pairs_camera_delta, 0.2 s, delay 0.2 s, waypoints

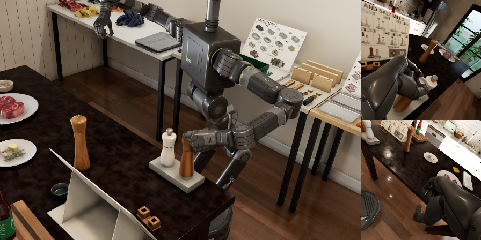R -381 -429 2103, 17 89 42, -41 45 -79, 15, tips 17 26 107, 18 68 107, 6 44 74, -10 40 66, -21 39 60. L 36 50 1499, -45 -8 89, 88 -20 43, 14, tips 15 -26 125, 15 -65 126, 6 -45 63, -10 -43 56, -22 -42 51. Base. Camera 1056, 7 -85 -52

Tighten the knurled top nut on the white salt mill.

R: position x=+0 y=+0 z=-1 rotation rx=-0.1 ry=+0.0 rz=-0.1 grip=+1 thumb thumb_x=+0 thumb_y=+0 thumb_z=+0 index index_x=+0 index_y=+0 index_z=+0 middle middle_x=+0 middle_y=+0 middle_z=+0 ring ring_x=+0 ring_y=+0 ring_z=+0 little little_x=+0 little_y=+0 little_z=+0 | L: position x=+0 y=+1 z=+0 rotation rx=+0.2 ry=-0.3 rz=+0.1 grip=+13 thumb thumb_x=+0 thumb_y=+9 thumb_z=-1 index index_x=+0 index_y=-10 index_z=-1 middle middle_x=+0 middle_y=+1 middle_z=+11 ring ring_x=+0 ring_y=+3 ring_z=+9 little little_x=+0 little_y=+2 little_z=+7 | base forward=+0 left=+0 turn_left=+0.0
